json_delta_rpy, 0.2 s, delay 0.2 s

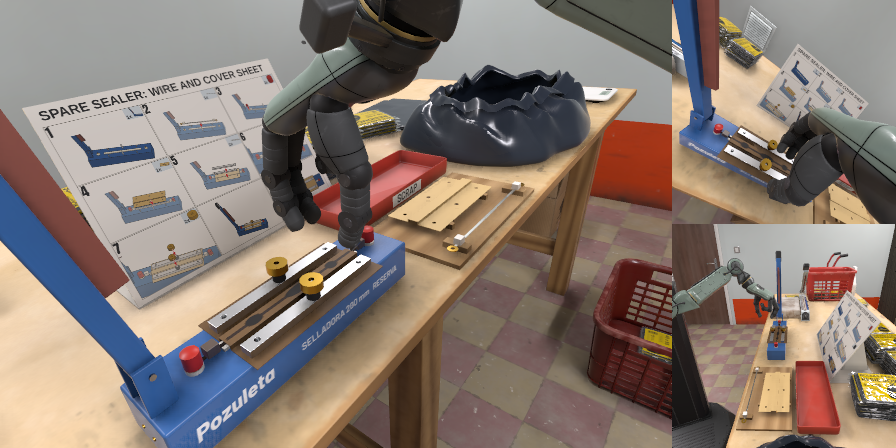R 80 525 174, 0 0 -100, 50 86 0, 44, tips 20 23 149, 30 86 150, 8 86 150, -13 48 80. Base. Camera -239 407 352, 83 28 -48, 27 -96 -9

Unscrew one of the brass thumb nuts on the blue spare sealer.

{"arm": {"position": {"x": 1.6, "y": 3.6, "z": -4.5}, "rotation": {"roll": -0.1, "pitch": 0.1, "yaw": -7.9}, "grip": 0.29, "thumb": {"thumb_x": 0.0, "thumb_y": 2.2, "thumb_z": -0.5}, "index": {"index_x": 0.0, "index_y": -1.1, "index_z": -0.5}, "middle": {"middle_x": 0.0, "middle_y": -1.2, "middle_z": -0.5}}}
